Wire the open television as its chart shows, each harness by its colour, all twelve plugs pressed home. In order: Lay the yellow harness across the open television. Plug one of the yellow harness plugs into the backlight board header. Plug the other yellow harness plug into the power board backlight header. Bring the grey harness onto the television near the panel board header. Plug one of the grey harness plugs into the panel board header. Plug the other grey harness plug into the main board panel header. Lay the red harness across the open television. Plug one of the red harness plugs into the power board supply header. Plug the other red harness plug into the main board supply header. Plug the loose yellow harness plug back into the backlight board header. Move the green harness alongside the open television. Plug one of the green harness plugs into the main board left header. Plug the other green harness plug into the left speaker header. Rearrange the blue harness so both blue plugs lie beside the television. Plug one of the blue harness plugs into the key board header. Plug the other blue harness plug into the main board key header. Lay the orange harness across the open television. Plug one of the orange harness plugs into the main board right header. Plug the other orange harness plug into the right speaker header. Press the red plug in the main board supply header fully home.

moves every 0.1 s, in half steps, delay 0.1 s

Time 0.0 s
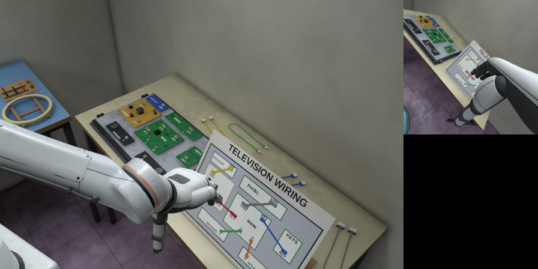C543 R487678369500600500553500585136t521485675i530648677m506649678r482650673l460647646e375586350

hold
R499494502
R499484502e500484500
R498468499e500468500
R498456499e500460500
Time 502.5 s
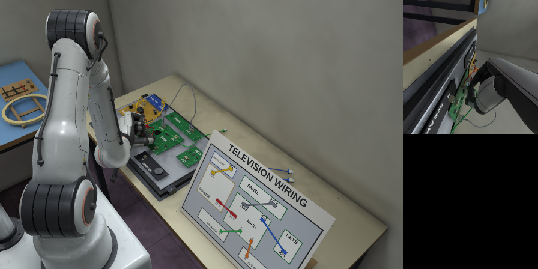C543 R452729499566550557437495577000t524558654i527573656m509564589r486560580l469559572e433591424

hold
hold
R502502496t503520489i504481488
R499500498t502513493i502488492m500500503r500499502l501499502
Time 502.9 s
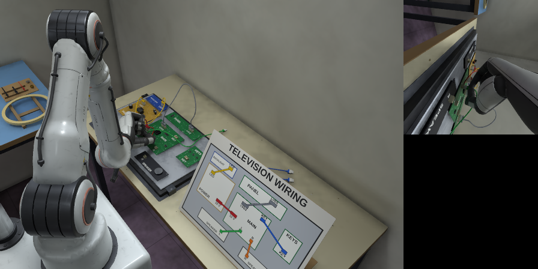C543 R452729499565550557437495577000t524558654i527573656m509564589r486561580l469559572e433591424

Rt501499498i500502498m500497509r500497509l501498505
R502500496500500500500t500490501i498512500m500496512r500498507l502496508
R499502490t498488502i494515502m499498511r500498510l501498509
R495496494t499488502i495513502m499501508r500499507l500499506
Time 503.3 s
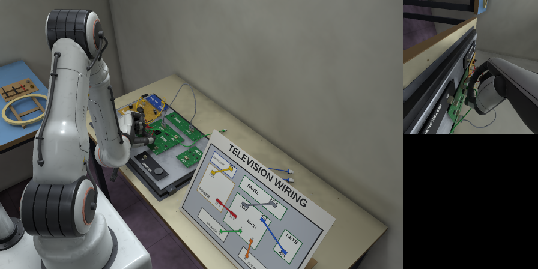C543 R452729499565550557437495577000t525553653i527580655m509560600r486558587l470556579e433591423

R489490491t500495501i498504501r500499504l500500504
R486486486t500499500r500500502
R482474481t500502500i500498500
R478466480
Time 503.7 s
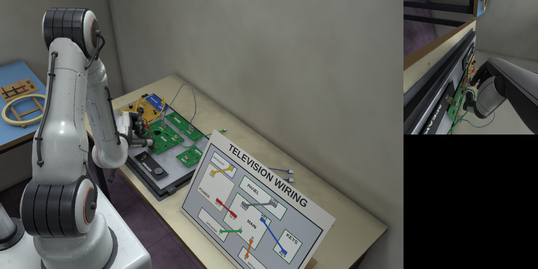C543 R449727496565550557437495577008t524545655i525588657m509562605r486557593l470556584e430588421

R486476486t500501500
hold
hold
R502498499
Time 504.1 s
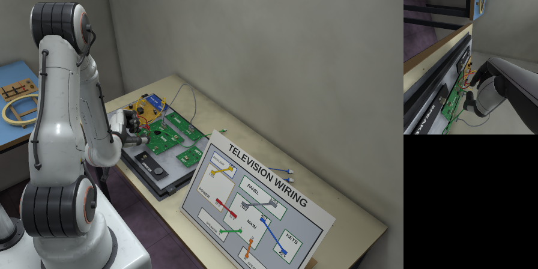C543 R447723494565550557437495577007t524547655i525588657m509562605r486557594l470556585e428585419

hold
R502490493
R508480488500502500500
R523468475498506504500
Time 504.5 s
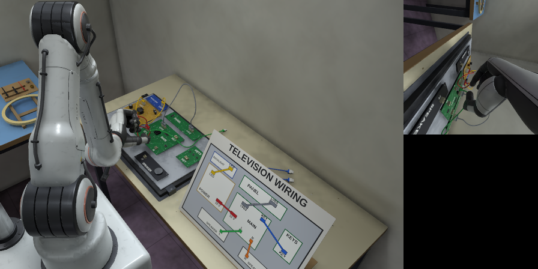C543 R447721493566550557437495578007t524547655i525588657m509562605r486557594l470556585e429583417

R540462464495510509500
R556464458492514515500
R567472462490518519500
R573488488488520520500
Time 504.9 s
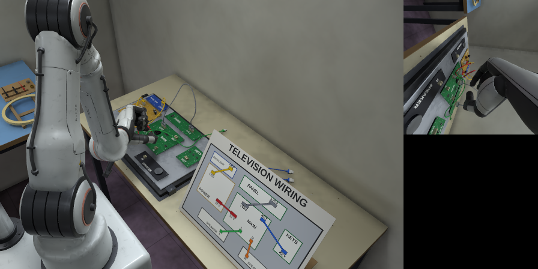C543 R459714485565560547446493584007t524547655i525588657m509562605r486557594l470556585e435573404

R577504517485522520500
R581512537485524523500i500499499
R589512540488524526500
R598504530492526528500
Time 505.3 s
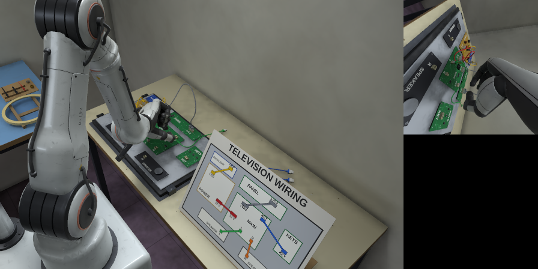C543 R474716489561573531460495591006t524547655i525588657m509562605r486557594l470556585e441572401

R602496516496528529500i500499500
R591492499493526526500
R583490490489526525500
R559490487489520517500
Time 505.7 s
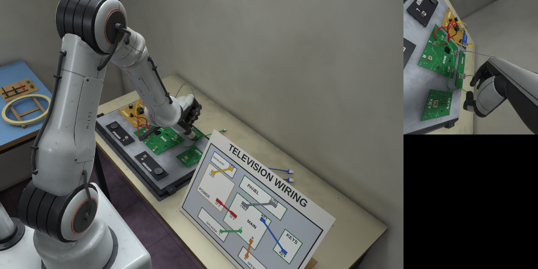C543 R497717490547587512483496598006t524547655i525588657m509562605r486557594l470556585e452573399

R535492489489514509500
R516492494
R503496497498502501500
hold
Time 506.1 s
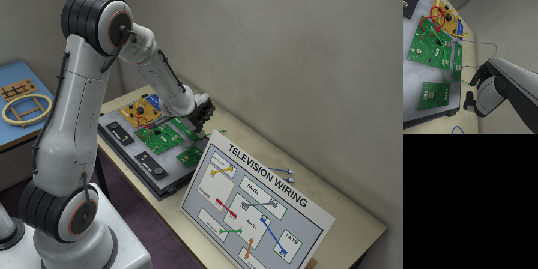C543 R502716489543590504489500599006t524547655i525587657m509562605r486557594l470556585e453573398

hold
hold
hold
R503502500t501497500i500502500
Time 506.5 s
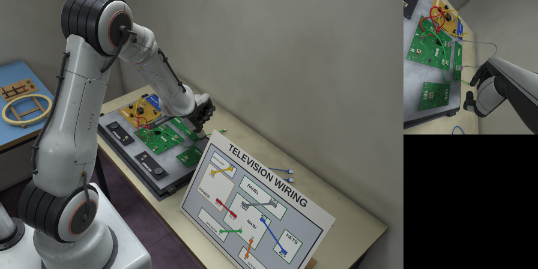C543 R502716489543590504489500599006t524547655i525587657m509562605r486557594l470556585e453573398

R508504504501498502500
R515504508500496503500t500498500
R519502510501494504500
R525502511501492504500
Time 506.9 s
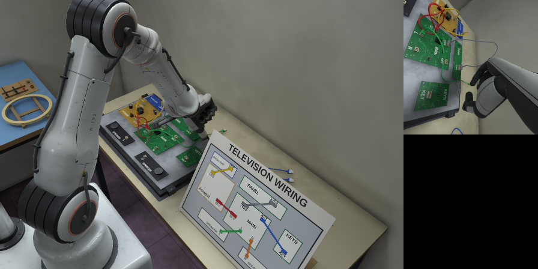C543 R505717491542591506487500599010t525544655i525589657m509562605r486557594l470556585e456575400

R529506510501490504500
R532504513501488504500
R534504516502488506500
R541506521502486506500
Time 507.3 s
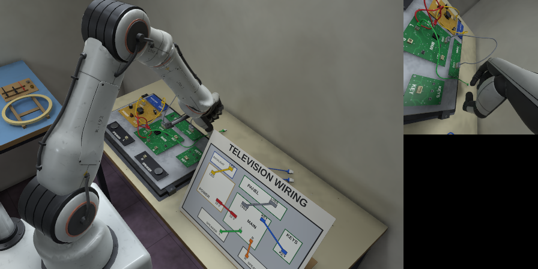C543 R511719494539592509479499598010t524544655i525589657m509562605r486557594l470556585e460578401

R545510525502484509500
R545512532503480510500
R541516539502478512500
R536522546500476513500
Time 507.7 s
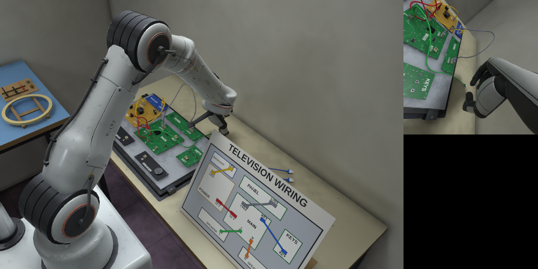C543 R521722503530594515464497593010t524544655i525589657m509562605r486557594l470556585e472589406

R530528551500472513500
R521530553500472513500
R514528554502476512500
R507530546502480509500
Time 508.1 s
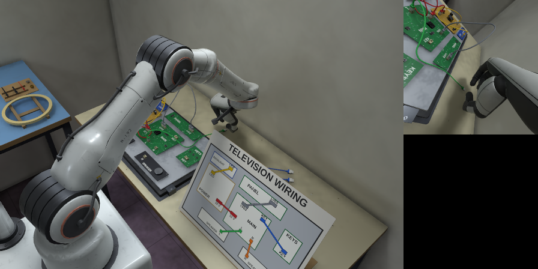C543 R526730515517597518447494584010t524544655i525589657m509562605r486557594l470556585e482607414

R502534537501484507500
R499532527502490506500
R498528520503494503500
R497522513
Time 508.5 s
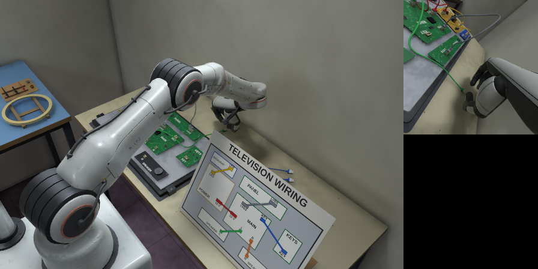C543 R526737521511598519439492579010t524544655i525589657m509562605r486557594l470556585e485622419

R495516507
R498508501
R500498500
hold
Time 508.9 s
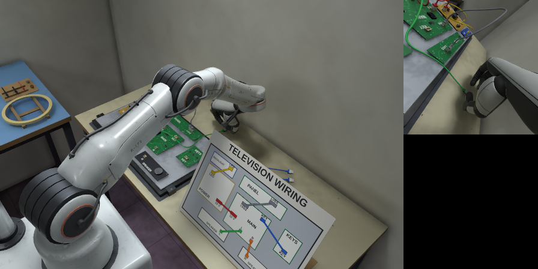C543 R526740522511597519439492579010t524544655i525589657m509562605r486557594l470556585e485624420

hold
R500498497
R500502494500502500500
R499506493500506500500
R498506491500506500500
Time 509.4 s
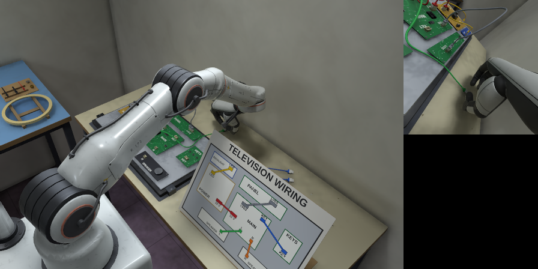C543 R526741522512597519441491580010t524544655i525589657m509562605r486557594l470556585e485624419

R498506491500506500500
R498506491
R496506493500502500500
R498504494
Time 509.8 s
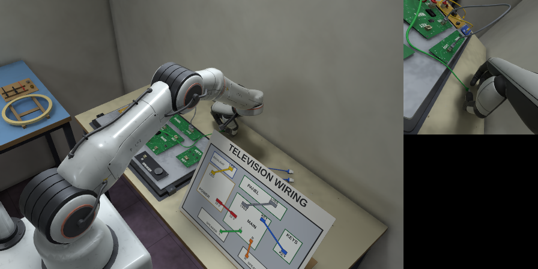C543 R525743521512598518443492582010t524544655i525589657m509562605r486557594l470556585e485623419

R497504497
R499504498
R500504497
R500502497
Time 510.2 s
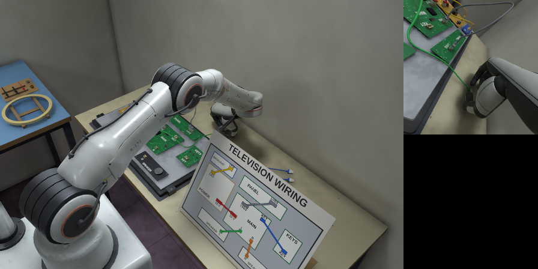C543 R525744520512598518443492582010t524544655i525589657m509562605r486557594l470556585e485623419

R500504497t500499500
R500498497
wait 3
Rt500498501
hold
Rt500502501i500497500
R499498498t500505501i500494500
Rt500505500
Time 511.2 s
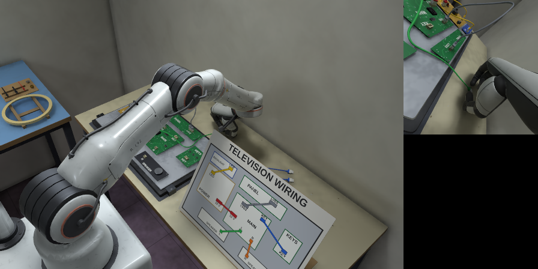C543 R525744520512598518444492582009t524545655i525588657m509562605r486557594l470556585e485623419

Rt500504500i501494500
Ri501494500
Rt500502500i501494499
Rt500503500i500494500
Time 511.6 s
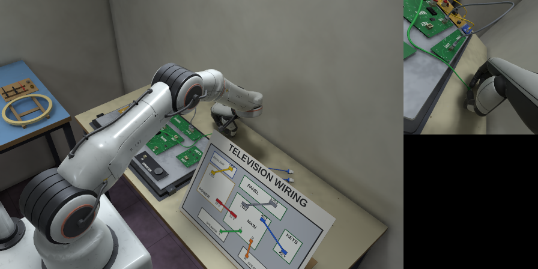C543 R525744521512598518444492582000t524550655i526581657m509562605r486557594l470556585e485623419

Rt500504500i500494500
R500500497t500501499i500498499r500500499
Rt501504497i501496496m500500496r500500496l500500497
Rt501506496i501494495m500500495l501500496
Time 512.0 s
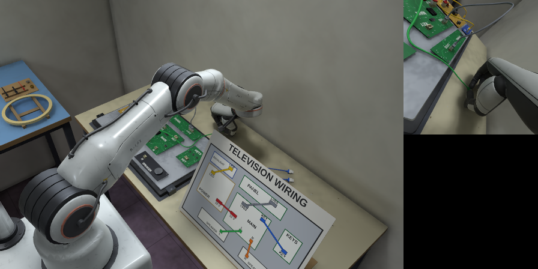C543 R525744521512598518444492582000t524551655i526579657m509562605r486557593l470556584e485623420

Rr500500496
Rt501507497i501493497m500500495r500500496l501501496
Rr500500496
Rm500500496r499501496l500501497
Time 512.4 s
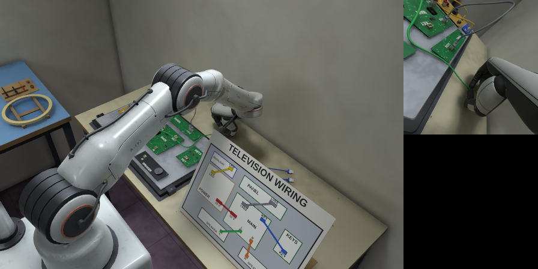C543 R525744520512598518444492582000t524551654i526578656m509562598r486557588l470556579e485624419

R500496497m500500496r499501496l500501497
R500492497
R499484496m500500496r500501496l500501497
R498472491502496499500m500501496l500501497
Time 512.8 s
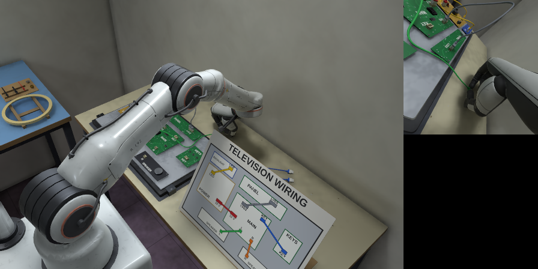C543 R525743520512598518444492582000t524551654i526578656m509562594r486558583l470558576e485622419

R497462484502490499500
R497456474503478500500m500502498r500502498l500501498
R496458464504466499500
R494464453505454496500
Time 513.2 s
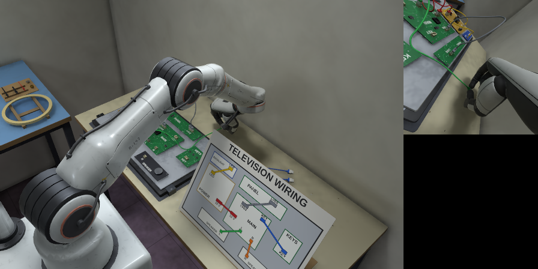C543 R524735517511597522434491574000t524551654i526578656m509564590r486559580l469559573e486617416

R492468444505444496500i501494497m500500499r499502499
R487476441504438499500
R482484442503436500500
R475496445503436500500
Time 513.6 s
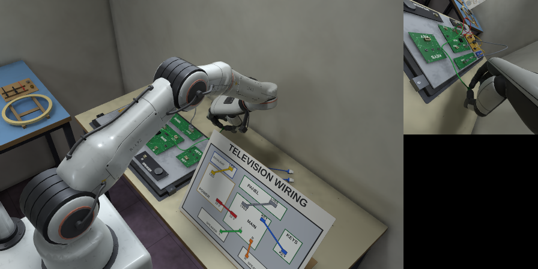C543 R522729506504595530409491540000t524551654i526578656m509564589r486561579l469559572e489618414

R470502449503436500500
R466508450501436502500
R464510454498436501500
R465510459498444501500
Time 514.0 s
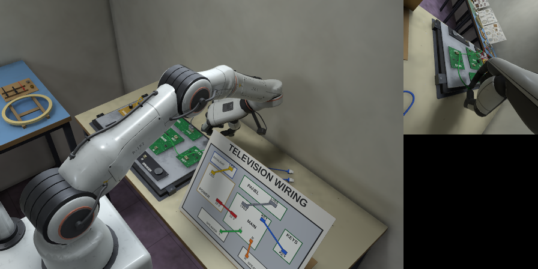C543 R514730495490595531401492493000t524551654i526578656m509564589r485561579l469559572e489625417

R467510467500456500500
R473510483500474500500
R477510498498494501500
R485512510498510501500
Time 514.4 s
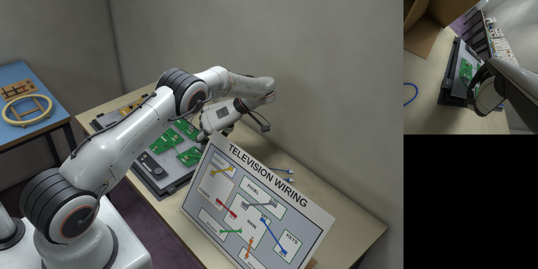C543 R508732490483595528406493467000t524551654i526578656m509564589r485561579l469559572e487626419

R490512519498518501500
R491510518498516501500
R493510514500512500500
R496506508
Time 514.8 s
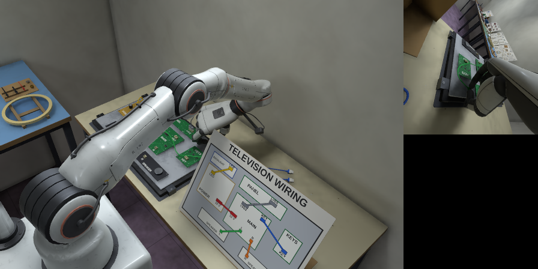C543 R506735494485595528403491477000t524551654i526578656m509564589r485561579l469559572e487627420

R498504504
hold
hold
hold
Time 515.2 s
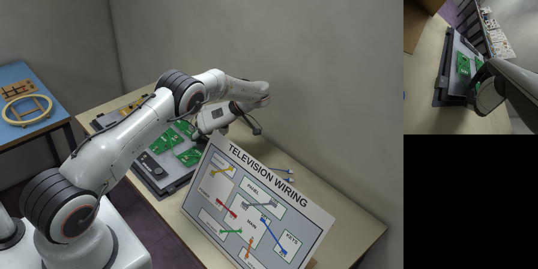C543 R505736495485595528403491479000t524551654i526578656m509564589r485561579l469559572e486628420

hold
Rt501504499i501497499
R500500497t499500500i500499500
Rt500499500i500501500
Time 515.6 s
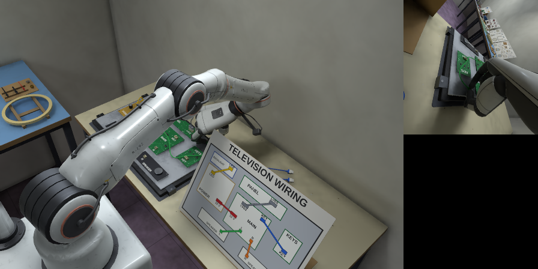C543 R506736495485595529403492479000t524551654i526578657m509564589r485561579l469559572e487628420

Rt500498500i500502500
Rt501498499i500502499
Rt500497499i499503499
Rt500493500i498509500m500498506r500498505l501498505
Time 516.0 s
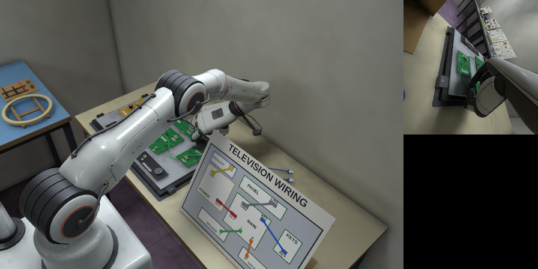C543 R506737495485595529403491479002t524549654i526580656m509564589r485561579l469559572e487628420

R499498498t500495501m500497510
Rt500498501m500499512r500497509l501497508
Ri500502500m500500509r500499506l500499505
Rm500501506r500500505l500500504
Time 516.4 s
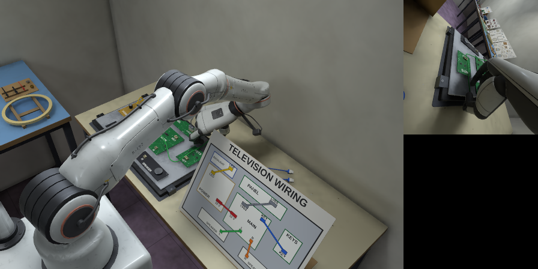C543 R506737496485595529403492479010t524544655i525589657m509562600r486558587l469556579e487628420

Rr500500503l501500502
Rm500500502r500500503l501500502
Rl501500502
Rr500499502l500500502
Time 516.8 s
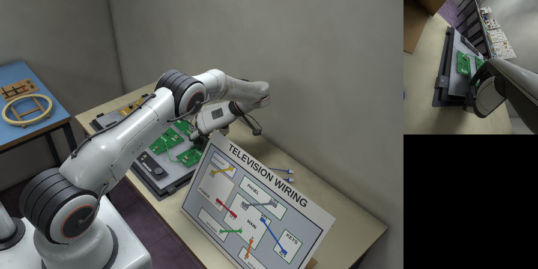C543 R506737496485595529403492479010t524544655i525590657m509562605r486558592l469556583e487628420

hold
Rr500499501l501499501
R500494497
R500490497
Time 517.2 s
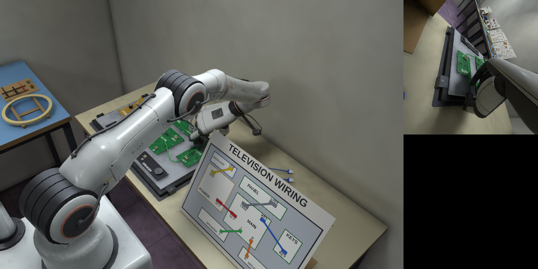C543 R506737496485595529403492479010t524544655i525590657m509562605r486557593l470556584e487628420

R500482497
R497476497
R499466498
R499470498
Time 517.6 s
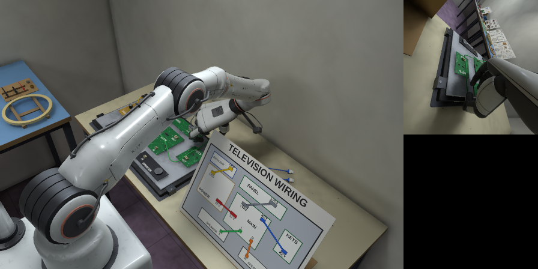C543 R505733495486595529403492479010t524544655i525590657m509562605r486557593l470555584e486624419

hold
hold
R500498497
hold
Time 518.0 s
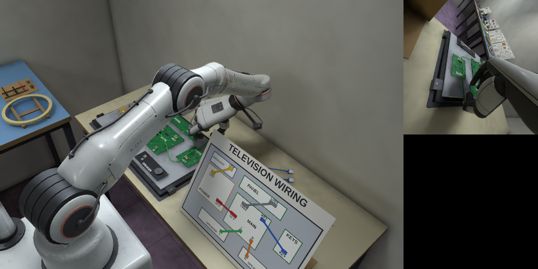C543 R505730496486595529403492479010t524544655i525590657m509562605r486557593l470555584e486623419

R500498497500506500500t500501500i500499500
R497504497498514501500t500503499i500497499m500500499r500500499l500500499
R497506497496524501500t500501500i500499500m500500501r500500501l500501500
R497504497491534502500t500503499i500497499m500500499r500500499l500500499
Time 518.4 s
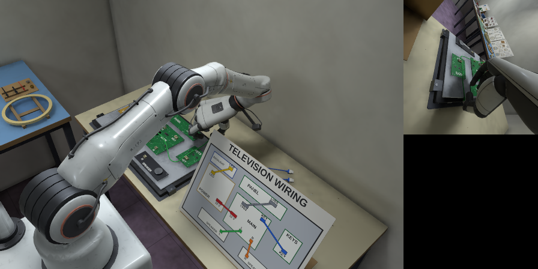C543 R505731495487595528401491486008t524546654i525588656m509561604r486557593l470555584e486621418

R500502497490542503500t500501500i500499500m500500501r500500501l500500501
R500502497488546502500i500498499r500500499l501500500
R499502496488546502500t500499501i500500501r500500501
R499502496490546503500
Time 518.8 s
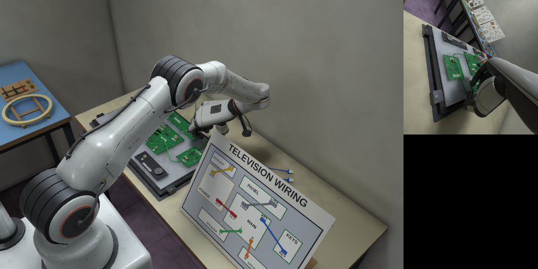C543 R506732495494597523402489519006t524547654i525587656m509561605r486557593l470556584e485613415

R500502494491546502500
R500502494490544501500
R499502496491536502500
R500500497494528502500
